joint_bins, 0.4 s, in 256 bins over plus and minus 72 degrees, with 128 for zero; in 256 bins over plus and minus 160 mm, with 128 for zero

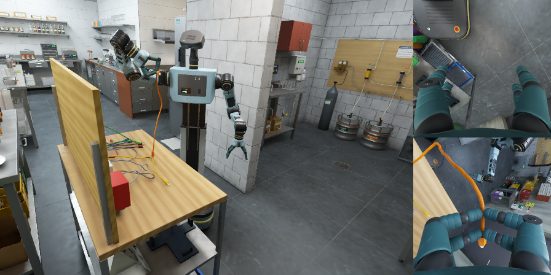R joints 102 26 -57 48 127 -115 -64, 506 -127 1389, -29 71 -64, -25 59 77, 0, tips 19 -7 110, 19 9 111, -19 8 109, -19 -8 109. L joints -29 14 14 122 19 -95 -94, 272 339 834, 0 0 -100, 0 100 0, 112, tips 19 66 131, 19 -66 131, -19 -66 131, -19 66 131. Torso joints 811. Base. Camera 1653 173 1540, -92 -3 -39, -6 100 5

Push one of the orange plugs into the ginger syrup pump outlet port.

128 128 128 127 128 128 128 0 128 128 128 128 128 128 128 128 128 128 128 128 128 128 128 128 128 128 128 255 128 128 128 128 128 128 128 128 128 128 128 128 128 139 137 128
